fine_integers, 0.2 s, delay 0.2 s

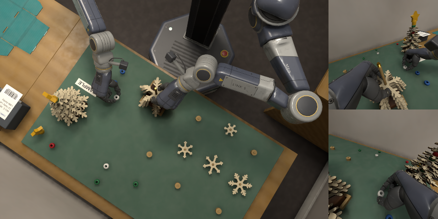R 498 -157 44, 9 41 -91, 99 -12 5, 8, tips 15 29 125, 16 60 126, 6 44 71, -10 40 63, -21 39 57. L 431 -9 130, -1 -43 -90, -99 12 -4, 15, tips 16 -24 125, 15 -64 126, 6 -44 68, -10 -41 61, -22 -40 55. Base. Camera 582 96 1173, -11 -5 -99, -44 90 0
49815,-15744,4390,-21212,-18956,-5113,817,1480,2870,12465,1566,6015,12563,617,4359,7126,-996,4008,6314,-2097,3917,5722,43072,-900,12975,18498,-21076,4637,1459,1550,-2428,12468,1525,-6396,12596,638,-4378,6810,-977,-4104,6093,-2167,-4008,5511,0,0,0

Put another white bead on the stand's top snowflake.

48009,-13207,11699,-21224,-18976,-5111,0,1621,3459,12383,1620,5510,12499,615,4358,6886,-991,4125,6036,-2091,4020,5543,42823,-839,12998,18508,-21078,4620,2132,1538,-1926,12477,1540,-6907,12602,624,-4378,6864,-988,-4140,6164,-2136,-4016,5503,-13,-1,-1
